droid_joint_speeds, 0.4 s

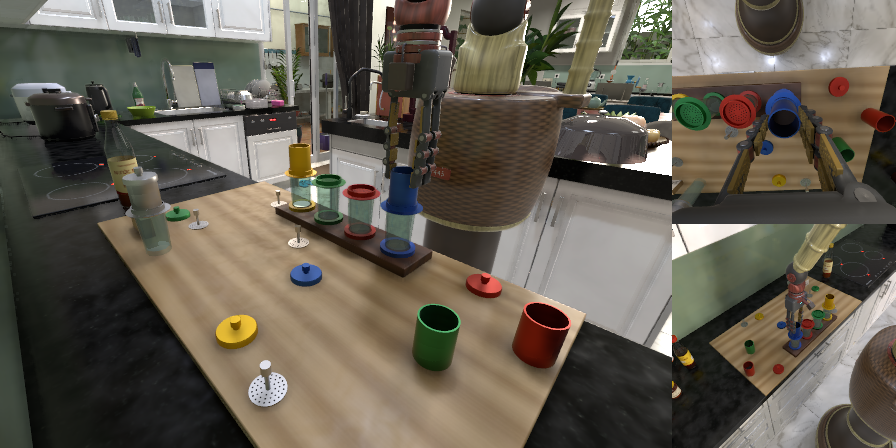R joints -13 11 39 101 0 29 11, 502 106 187, 0 0 -100, -3 100 0, 47. Torso joints 415. Camera 952 423 341, -61 -66 -43, -74 67 1

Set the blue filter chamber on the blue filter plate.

[0.00, 0.01, 0.01, 0.00, 0.00, -0.02, 0.00, 0.71, 0.000]
